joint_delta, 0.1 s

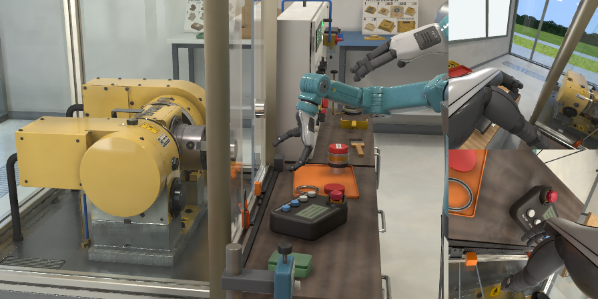R joints 69 52 -49 106 -103 83 80, 561 -256 157, 74 -9 -67, -45 68 -58, 80, tips 15 -1 125, 21 94 126, 4 94 125. L joints 114 80 -37 117 97 -94 95, 401 333 519, 44 -67 -60, -82 -57 4, 96, tips 15 12 123, 21 -106 124, 4 -106 125. Torso joints 255. Base. Camera 628 1638 750, 5 -96 -29, -100 -5 -1

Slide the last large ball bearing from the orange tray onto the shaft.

R505510504446580557465499t500500500i500500500m500500500 B500500500
